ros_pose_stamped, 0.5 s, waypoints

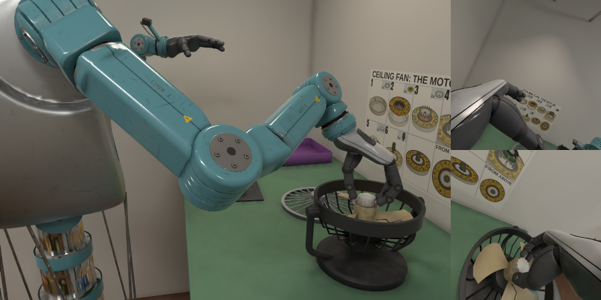R 511 -440 151, 0 0 -100, 55 -83 0, 34, tips 16 22 124, 24 71 125, 6 71 125. L 460 97 431, 10 -96 -26, -98 -5 -19, 96, tips 15 12 123, 21 -106 124, 4 -106 125. Base. Camera -30 -788 431, 51 81 -30, 84 -54 -2
right_pose: {position: {x: 0.5113, y: -0.4403, z: 0.1511}, orientation: {x: 0.958, y: 0.288, z: 0.001, w: 0.000}}
right_gripper: {position: 0.0339}
right_thumb: {thumb_x: 0.0160, thumb_y: 0.0223, thumb_z: 0.1242}
right_index: {index_x: 0.0242, index_y: 0.0710, index_z: 0.1249}
right_middle: {middle_x: 0.0064, middle_y: 0.0714, middle_z: 0.1248}
left_pose: {position: {x: 0.4603, y: 0.0968, z: 0.4307}, orientation: {x: 0.533, y: -0.589, z: 0.489, w: 0.360}}
left_gripper: {position: 0.0960}
left_thumb: {thumb_x: 0.0151, thumb_y: 0.0119, thumb_z: 0.1231}
left_index: {index_x: 0.0212, index_y: -0.1056, index_z: 0.1243}
left_middle: {middle_x: 0.0041, middle_y: -0.1061, middle_z: 0.1253}
base: {forward: 0.0000, left: 0.0000, turn_left: 0.000}

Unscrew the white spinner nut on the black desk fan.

right_pose: {position: {x: 0.5111, y: -0.4396, z: 0.1500}, orientation: {x: 0.958, y: 0.288, z: -0.001, w: 0.000}}
right_gripper: {position: 0.0253}
right_thumb: {thumb_x: 0.0147, thumb_y: 0.0272, thumb_z: 0.1243}
right_index: {index_x: 0.0242, index_y: 0.0671, index_z: 0.1249}
right_middle: {middle_x: 0.0064, middle_y: 0.0675, middle_z: 0.1248}
left_pose: {position: {x: 0.4602, y: 0.0969, z: 0.4309}, orientation: {x: 0.533, y: -0.589, z: 0.489, w: 0.360}}
